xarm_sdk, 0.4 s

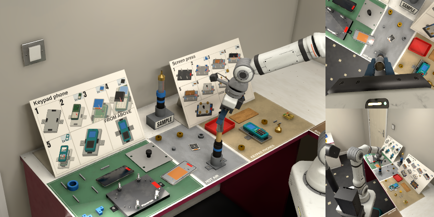R 460 -108 215, 28 -7 -96, -26 -97 0, 24. Base. Camera 657 1407 1223, 1 -84 -54, -100 -3 3
arm.set_servo_cartesian([459.6, -108.0, 215.0, -179.8, -16.7, -15.0])
arm.set_gripper_position(184)
base.move(0.0, 0.0, 0.0)

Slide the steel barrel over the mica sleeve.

arm.set_servo_cartesian([459.9, -108.0, 170.2, -179.8, -16.7, -15.0])
arm.set_gripper_position(7)
base.move(0.1, 0.0, 0.0)
